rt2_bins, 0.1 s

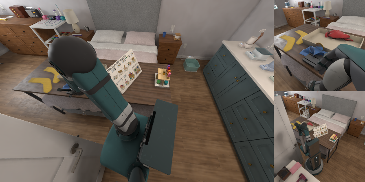R 564 -82 1070, 54 42 -73, 52 -85 -10, 28, tips 15 25 124, 21 68 125, 4 68 125. Base. Head -70 55. Camera -32 105 1648, 20 -54 -82, -94 -34 0

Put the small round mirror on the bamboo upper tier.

0 128 128 128 128 128 128 182 128 128 128 128 128 128 128 128 128 129 128 127 128 128
